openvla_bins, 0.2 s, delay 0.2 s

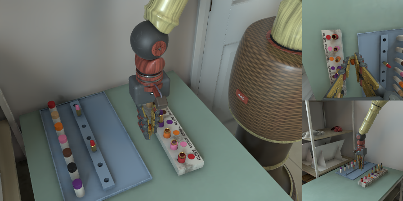R -5 77 790, -1 74 67, -93 25 -28, 14. Base. Camera 1480, 0 -74 -67

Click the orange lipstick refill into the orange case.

141 122 138 128 128 128 1 128 128 128
